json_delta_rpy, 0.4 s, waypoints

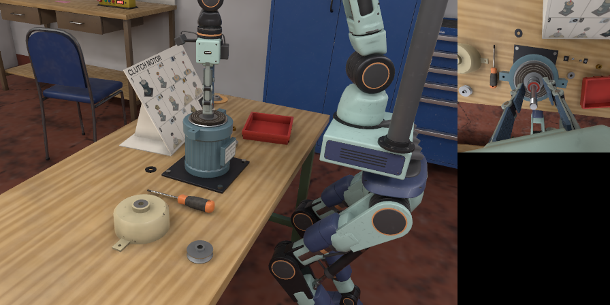R 421 207 215, 0 0 -100, 37 -93 0, 47. Base. Camera -41 1136 606, 35 -82 -46, -91 -41 4

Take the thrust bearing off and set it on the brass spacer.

{"arm": {"position": {"x": -0.3, "y": 0.2, "z": 0.2}, "rotation": {"roll": 0.1, "pitch": -0.2, "yaw": -0.2}, "grip": 0.05}, "base": {"forward": -0.1, "left": 0.2, "turn_left": 0.0}}
